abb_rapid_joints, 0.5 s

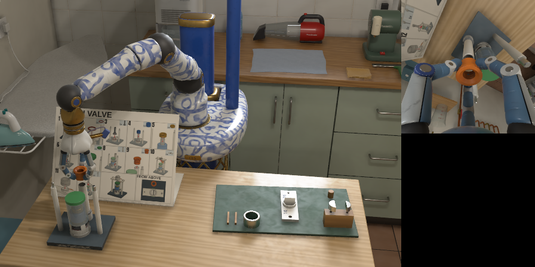R joints 4 46 -39 69 28 74 -47, 571 -245 186, 1 -1 -100, 100 8 1, 25, tips 0 -20 145, 18 11 145, -17 10 146. Torso joints 577. Base. Camera 1836 309 1102, -85 -13 -51, -14 99 -1
MoveAbsJ [4.3,45.7,-39.0,68.7,27.9,73.9,-46.5], vmax, fine, tool0;
g_MoveTo 24.9;
Set_thumb [0.0,-19.7,145.1];
Set_index [18.4,11.4,145.4];
Set_middle [-17.3,10.1,145.9];
Set_torso [577.0];
Set_base [0.0,0.0,0.0];

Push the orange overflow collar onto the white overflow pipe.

MoveAbsJ [3.3,47.5,-39.8,71.4,29.9,70.5,-47.9], vmax, fine, tool0;
g_MoveTo 10.4;
Set_thumb [0.0,9.8,126.5];
Set_index [-17.4,-8.9,116.5];
Set_middle [19.5,-12.2,115.0];
Set_base [-0.1,0.1,0.0];
